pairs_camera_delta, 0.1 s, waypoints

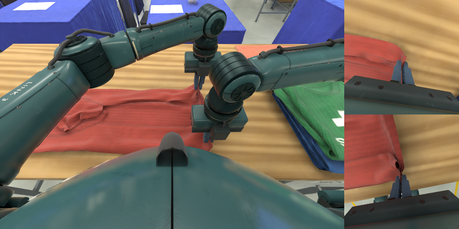R 102 66 386, 3 59 81, 100 -2 -2, 4. L 96 -106 510, 1 60 80, 100 1 -2, 5. Base. Head 0 54. Camera 1216, 0 -59 -81

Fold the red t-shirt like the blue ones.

R: position x=-40 y=-18 z=-24 rotation rx=+0.0 ry=+5.7 rz=-4.1 grip=-2 | L: position x=-40 y=-18 z=-24 rotation rx=+0.1 ry=+5.3 rz=-3.9 grip=-2 | base forward=+0 left=+0 turn_left=+0.0 | head pan=+0.9 tilt=-0.2
